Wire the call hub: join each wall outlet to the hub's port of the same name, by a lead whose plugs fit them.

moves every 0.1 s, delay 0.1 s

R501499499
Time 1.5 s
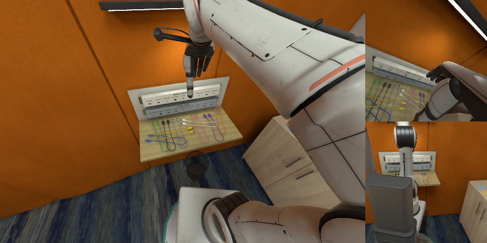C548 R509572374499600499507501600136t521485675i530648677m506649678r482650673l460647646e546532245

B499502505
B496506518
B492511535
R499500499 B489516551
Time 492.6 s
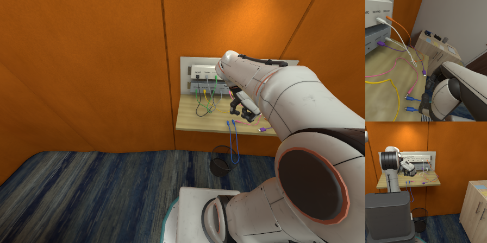C548 R576616362497600508595505469004t525548655i526585657m509562605r486557594l470555584e541531259

R501535500
R500525501
R500511501500500500500
R500502500
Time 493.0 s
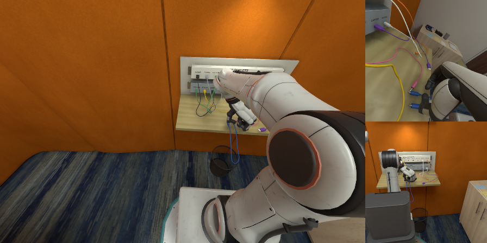C548 R576631361496600505594506467004t525548655i526585657m509562605r486557594l470555584e541531265

hold
hold
R501502500500492501500
R502504501500485501500
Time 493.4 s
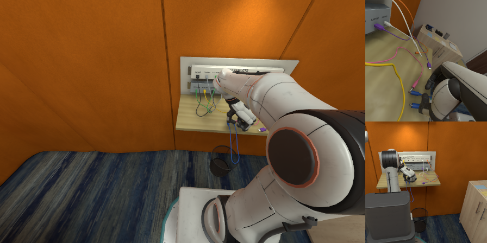C548 R576631362495600505595506469004t525548655i526585657m509562605r486557594l470555584e541531266

R502504501500483501500
R502505501500482501500
R502505501501482501500
R502504501501483501500
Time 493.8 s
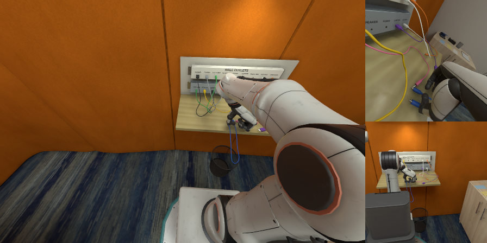C548 R576633362492600503600508495004t525548655i526585657m509562605r486557594l470555584e541531260

R502504501501485501500
R501506501500489501500
R501508500500494500500
R500509500501498500500
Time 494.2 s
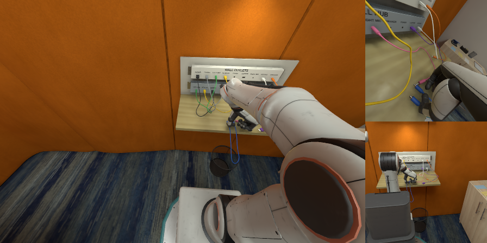C548 R577636363491600502598509515003t525548655i526584656m509562605r486557594l470555584e541531256

R499508499t500503500i500499502
Rt500505500i500498502
hold
Rt500504500i500498502
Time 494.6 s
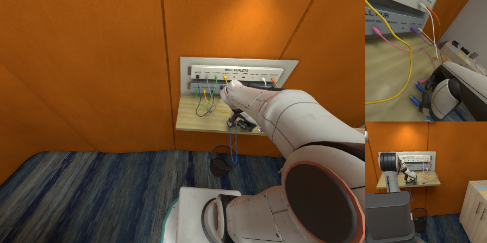C548 R577636363491600503598508516000t525551655i526583655m509562605r486557594l470555584e541531255

Rt500503500i500498502
Rt500503500i500498502
Rt500503500i500497502
Rt500503500
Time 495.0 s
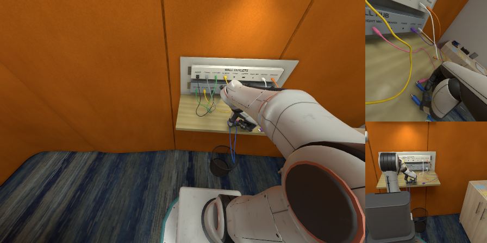C548 R577636363491600503598508516000t524555655i526580655m509562605r486557594l470555584e541531255

Rt500504500i500497502
Rt500499500i499500502
Rt501502499i500499500m500500499r500500499l500500499
Rt500503498i500498499m500500497r500500497l500501497
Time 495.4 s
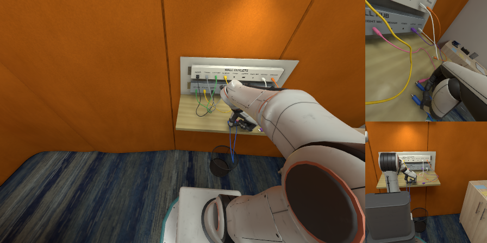C548 R577636364491600504598508516000t524557655i526578655m509562605r486557594l470555584e541531255

Ri500498500m500500496r500500496l501501496
Rm500500496r500500496
Rm500500496r500501497l501500498
Rt501503499l500500498
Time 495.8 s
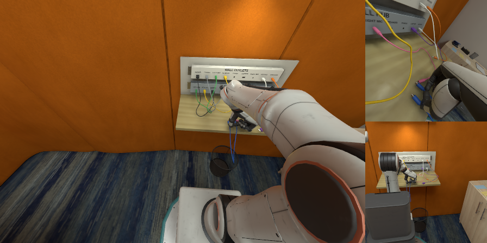C548 R577636363491600503598508516000t524557654i526578654m509562601r486557590l470556581e541531255

hold
hold
R499506499r500500499
R499505499t500501499i500500501m500500501r500500501l501500501
R498504499t500496500i499504502m500500503r500500503l500500502
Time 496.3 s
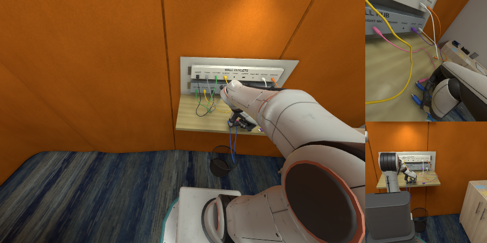C548 R577636364491600503598508516000t524557654i526578654m509562598r486558588l470556579e541531255

R498503499t500492501i499507502r500498504l500499505
R499503502t500492501m500500503r500499504
R500503505i499507503m500500503r500500503
R500505504i498507504m499500503l501500501
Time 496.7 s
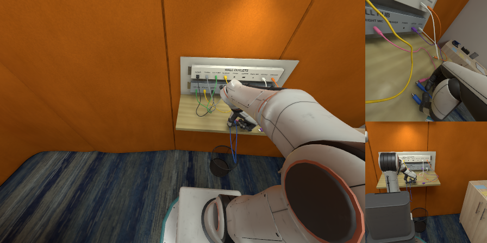C548 R577636363491600503598508516000t524552654i526580654m509562601r486557591l469556583e541531256

R500506502t500504500i499502503m499500503
Rt501506501i500499503
R500507500t500506500
R499507500t500504500i500498502
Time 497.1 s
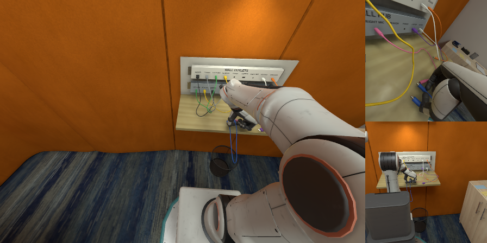C548 R577636365491600503598508516000t524551654i526581654m509561605r486557593l470555584e541531257

Rt500499500i499502502
Rt501502498i500499500m500500499r500500499l500500499
Rt501505497i501496499m500500495r500500496l500500496
Rt501508496i501494498l501501496
